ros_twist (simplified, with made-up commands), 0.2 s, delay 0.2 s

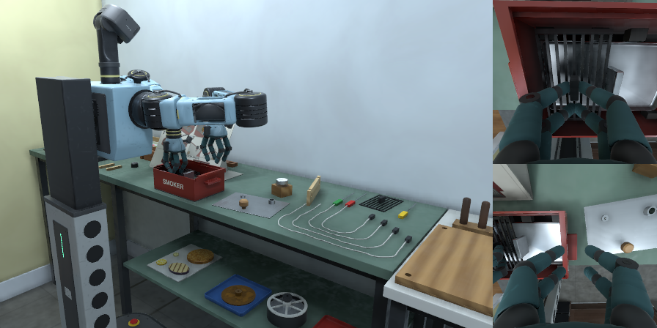R 333 -200 151, 0 -1 -100, 5 -100 1, 28, tips 18 -22 131, 19 22 131, -19 22 131, -19 -22 131. L 295 -9 73, 0 -1 -100, 5 -100 1, 5, tips 19 10 130, 19 -12 130, -19 -5 130, -19 5 130. Base. Camera -628 -1204 502, 72 64 -26, 67 -75 1

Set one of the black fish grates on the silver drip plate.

right_twist: {linear: {x: 0.000, y: 0.003, z: 0.001}, angular: {x: 0.00, y: 0.00, z: -0.25}}
right_gripper: {position: 0.039}
right_thumb: {thumb_x: 0.000, thumb_y: 0.000, thumb_z: 0.000}
right_index: {index_x: 0.000, index_y: 0.000, index_z: 0.000}
right_middle: {middle_x: 0.000, middle_y: 0.000, middle_z: 0.000}
right_ring: {ring_x: 0.000, ring_y: 0.000, ring_z: 0.000}
left_twist: {linear: {x: -0.002, y: 0.004, z: 0.113}, angular: {x: 0.00, y: 0.00, z: 0.00}}
left_gripper: {position: 0.015}
left_thumb: {thumb_x: 0.000, thumb_y: 0.022, thumb_z: 0.001}
left_index: {index_x: 0.000, index_y: -0.025, index_z: 0.001}
left_middle: {middle_x: 0.000, middle_y: -0.027, middle_z: 0.002}
left_ring: {ring_x: 0.000, ring_y: 0.022, ring_z: 0.002}
cmd_vel: {linear: {x: 0.000, y: 0.000}, angular: {z: 0.00}}
